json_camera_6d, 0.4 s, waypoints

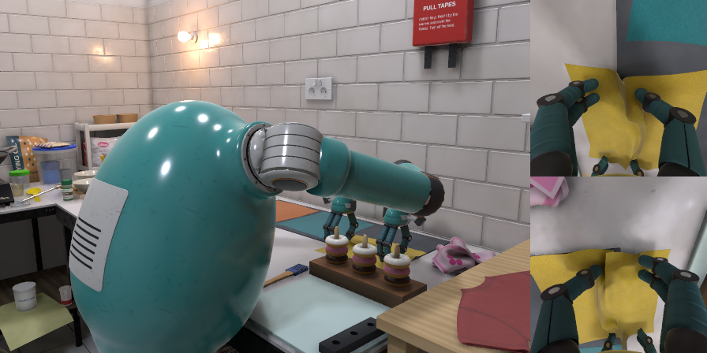R 360 221 1285, -6 99 15, -76 5 -64, 51, tips 0 -33 145, 12 35 147, -12 36 147. L 234 197 1422, -6 99 14, 79 -4 62, 50, tips 0 32 145, 12 -36 146, -12 -35 147. Base. Camera 1246, -2 -98 -19
{"right": {"position": [0.360, 0.221, 1.285], "rotation": [0.642, 0.149, -0.752, -0.764, 0.050, -0.643], "gripper": 0.051, "thumb": [0.000, -0.033, 0.145], "index": [0.012, 0.035, 0.147], "middle": [-0.012, 0.036, 0.147]}, "left": {"position": [0.234, 0.197, 1.422], "rotation": [-0.615, -0.151, 0.774, 0.786, -0.039, 0.616], "gripper": 0.050, "thumb": [0.000, 0.032, 0.145], "index": [0.012, -0.036, 0.146], "middle": [-0.012, -0.035, 0.147]}, "base": [0.000, 0.000, 0.000]}

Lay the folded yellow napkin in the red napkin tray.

{"right": {"position": [0.370, 0.221, 1.293], "rotation": [0.642, 0.147, -0.753, -0.764, 0.045, -0.643], "gripper": 0.055, "thumb": [0.000, -0.037, 0.146], "index": [0.012, 0.035, 0.147], "middle": [-0.012, 0.036, 0.147]}, "left": {"position": [0.247, 0.197, 1.432], "rotation": [-0.614, -0.152, 0.774, 0.786, -0.032, 0.617], "gripper": 0.055, "thumb": [0.000, 0.037, 0.146], "index": [0.012, -0.035, 0.147], "middle": [-0.012, -0.035, 0.146]}, "base": [0.000, 0.000, 0.000]}
